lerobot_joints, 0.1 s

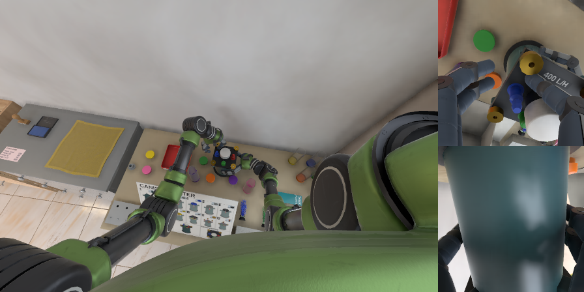R joints 24 -6 57 -74 56 -48, 443 -139 76, 33 92 -21, -94 34 0, 99, tips 0 -56 145, 12 60 147, -12 60 147. L joints -30 15 81 36 -78 115, 491 -91 168, 0 0 -100, -5 -100 0, 36, tips 0 26 145, 12 -27 147, -12 -27 147. Torso joints 759. Base. Head -14 63. Camera 90 -14 985, 44 -11 -89, -25 -97 0
{"right_j1.pos": 24.2, "right_j2.pos": -5.6, "right_j3.pos": 57.4, "right_j4.pos": -73.8, "right_j5.pos": 56.2, "right_j6.pos": -48.1, "right_grip.pos": 79, "right_thumb_x.pos": 0.0, "right_thumb_y.pos": -56.3, "right_thumb_z.pos": 145.2, "right_index_x.pos": 11.5, "right_index_y.pos": 60.3, "right_index_z.pos": 146.6, "right_middle_x.pos": -11.5, "right_middle_y.pos": 59.9, "right_middle_z.pos": 146.9, "left_j1.pos": -30.2, "left_j2.pos": 15.5, "left_j3.pos": 81.1, "left_j4.pos": 35.7, "left_j5.pos": -78.2, "left_j6.pos": 115.5, "left_grip.pos": 28, "left_thumb_x.pos": 0.0, "left_thumb_y.pos": 25.8, "left_thumb_z.pos": 145.1, "left_index_x.pos": 11.5, "left_index_y.pos": -27.3, "left_index_z.pos": 146.6, "left_middle_x.pos": -11.5, "left_middle_y.pos": -27.0, "left_middle_z.pos": 146.7, "t1.pos": 758.5, "forward.pos": 0.0, "left.pos": 0.0, "turn_left.pos": 0.0, "pan.pos": -14.4, "tilt.pos": 62.9}

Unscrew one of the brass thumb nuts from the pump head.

{"right_j1.pos": 24.4, "right_j2.pos": -5.3, "right_j3.pos": 55.5, "right_j4.pos": -73.2, "right_j5.pos": 56.2, "right_j6.pos": -50.2, "right_grip.pos": 67, "right_thumb_x.pos": 0.0, "right_thumb_y.pos": -13.8, "right_thumb_z.pos": 139.7, "right_index_x.pos": 11.5, "right_index_y.pos": 22.7, "right_index_z.pos": 145.7, "right_middle_x.pos": -11.5, "right_middle_y.pos": 22.3, "right_middle_z.pos": 145.9, "left_j1.pos": -31.5, "left_j2.pos": 19.8, "left_j3.pos": 75.1, "left_j4.pos": 35.5, "left_j5.pos": -76.0, "left_j6.pos": 115.5, "left_grip.pos": 31, "left_thumb_x.pos": 0.0, "left_thumb_y.pos": 29.8, "left_thumb_z.pos": 145.7, "left_index_x.pos": 11.5, "left_index_y.pos": -27.4, "left_index_z.pos": 146.1, "left_middle_x.pos": -11.5, "left_middle_y.pos": -27.4, "left_middle_z.pos": 146.2, "t1.pos": 757.5, "forward.pos": 0.1, "left.pos": -0.1, "turn_left.pos": 0.0, "pan.pos": -14.3, "tilt.pos": 62.9}
